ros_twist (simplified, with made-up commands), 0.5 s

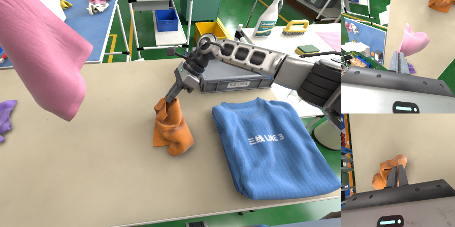R 494 -39 109, -20 60 -77, 97 1 -24, 6. L 426 239 510, 52 0 -85, -85 0 -52, 4. Base. Head -6 53. Camera 114 -7 518, 60 -6 -79, -10 -100 0

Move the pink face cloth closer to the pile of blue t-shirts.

right_twist: {linear: {x: 0.070, y: -0.005, z: -0.008}, angular: {x: -0.09, y: -0.32, z: -0.07}}
right_gripper: {position: 0.005}
left_twist: {linear: {x: 0.036, y: -0.016, z: -0.101}, angular: {x: 0.00, y: 0.20, z: 0.02}}
left_gripper: {position: 0.006}
cmd_vel: {linear: {x: 0.000, y: 0.000}, angular: {z: 0.000}}
head: {pan: 0.00, tilt: 0.00}
